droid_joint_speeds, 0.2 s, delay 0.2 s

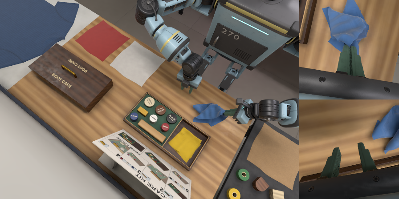R joints 110 33 -106 115 -94 68 -98, 401 -88 100, -1 14 -99, -1 99 14, 35. L joints 82 54 -74 120 86 -68 -30, 405 147 112, 1 -46 -89, -100 2 -2, 2. Torso joints 466. Base. Camera 926 -31 969, -37 -19 -91, -56 82 6

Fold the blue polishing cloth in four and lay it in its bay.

[0.00, 0.00, 0.00, 0.00, 0.00, 0.00, 0.00, 0.69, 0.05, 0.00, 0.05, 0.07, 0.04, -0.06, 0.08, 0.96, -0.001, 0.000, 0.000, 0.00]
